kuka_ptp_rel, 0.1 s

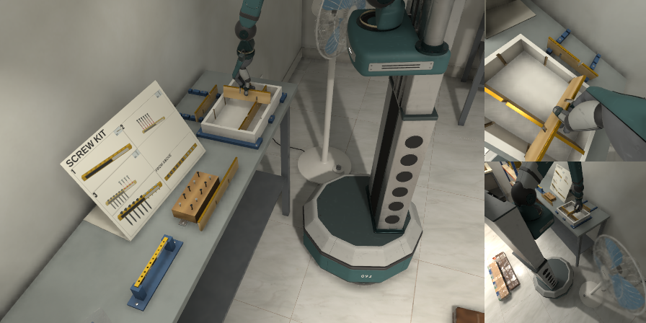R joints 6 51 110 15 19, 486 -21 933, -49 25 -84, 76 -35 -55, 0, tips 39 60 115, 19 44 117, 5 43 114. Torso joints 823. Base. Camera 350 1278 1837, 11 -71 -70, -99 -7 -8

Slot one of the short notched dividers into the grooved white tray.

PTP_REL {A1 0.00, A2 0.11, A3 -0.23, A4 0.12, A5 0.00}
